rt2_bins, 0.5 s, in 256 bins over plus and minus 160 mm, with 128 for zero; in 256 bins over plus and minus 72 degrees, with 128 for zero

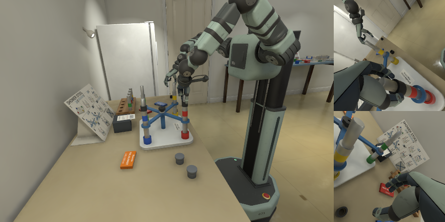R 447 -317 225, -2 0 -100, 99 13 -2, 48, tips 13 9 105, 20 70 105, 5 69 105, -9 34 55. L 456 93 242, -2 1 -100, 4 100 1, 34, tips 13 -17 104, 20 -63 105, 5 -64 105, -9 -36 48. Base. Camera 665 839 521, -14 -91 -40, -98 17 -5

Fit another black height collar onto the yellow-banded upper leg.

0 111 132 36 129 128 156 110 128 123 128 129 129 128 128 130 128 128 128 129 128 128 167 128 128 128 112 127 129 128 128 127 128 128 127 128 129 130 133 128 128 128
